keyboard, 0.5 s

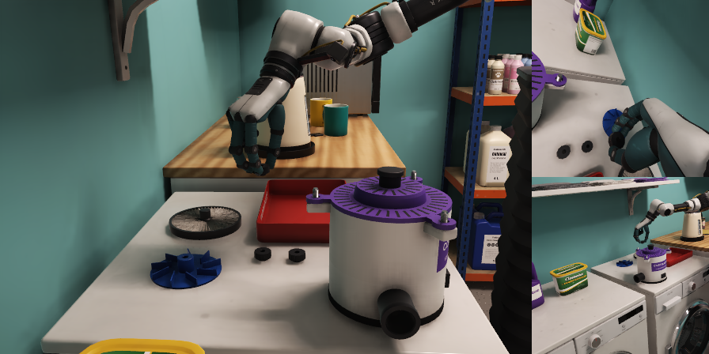R -12 190 722, 0 100 0, -72 0 -70, 20, tips 15 28 124, 24 63 126, 6 65 125, -10 43 56, -22 42 51. Base. Camera 354, -1 28 96, 100 3 0

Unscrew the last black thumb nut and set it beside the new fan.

> a26 f38 w20 e20 x14 thumb 1 0 0
